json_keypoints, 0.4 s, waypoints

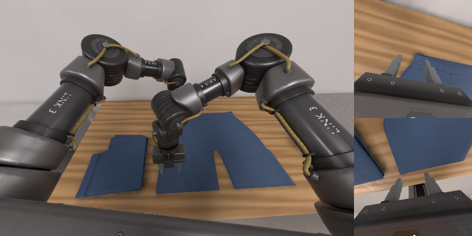R 287 48 252, -25 -3 -97, 14 -99 0, 58. L 678 65 252, 41 5 -91, 14 -99 1, 57. Base. Head 5 48. Camera 129 6 738, 67 6 -74, 9 -100 0
{"right": {"points": [317.0, 51.6, 368.0, 281.8, 86.0, 251.9, 292.8, 9.2, 251.7]}, "left": {"points": [628.8, 58.6, 361.0, 683.5, 26.3, 252.1, 672.9, 102.8, 251.5]}, "base": [0.0, 0.0, 0.000], "head": [0.088, 0.838]}

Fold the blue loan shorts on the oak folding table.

{"right": {"points": [285.7, 71.3, 298.2, 249.1, 105.6, 182.5, 260.0, 28.9, 182.3]}, "left": {"points": [642.2, 3.9, 291.0, 697.5, -28.2, 182.3, 686.9, 48.3, 181.8]}, "head": [0.091, 0.837]}
